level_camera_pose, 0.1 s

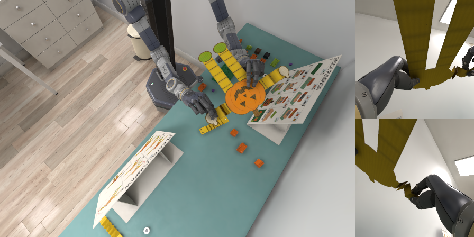R 107 608 254, 57 20 -79, 11 -98 -17, 0, tips 15 41 124, 24 49 125, 7 52 124, -10 41 56, -22 41 52. L 257 584 373, 0 10 -100, -10 99 10, 0, tips 15 -41 124, 26 -50 125, 5 -52 124, -9 -41 58, -20 -38 54. Base. Camera 920, -4 93 38, 100 4 0
R527652313557520421511402483000t500500500i500500500m500500500r500500500l500500500 L564646343500510400490599510000t500500500i500500500m500500500r500500500l500500500 B500500500

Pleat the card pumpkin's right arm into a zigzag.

R528651314558521421523403490001t505531483i495485492m497486491r500501499 Lt505468483i493517492m501514491l501500500
